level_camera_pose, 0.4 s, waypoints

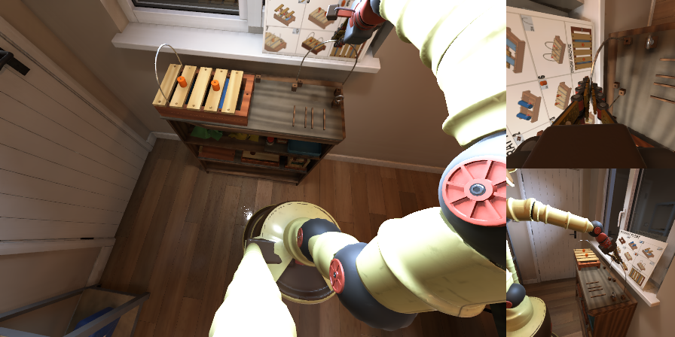R 290 377 607, 9 75 66, -10 67 -74, 3. Base. Camera 628, 0 93 36, 100 0 0
R572594402509575566490567426003 B500500500

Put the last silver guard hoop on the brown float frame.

R560579399497575566504566425000
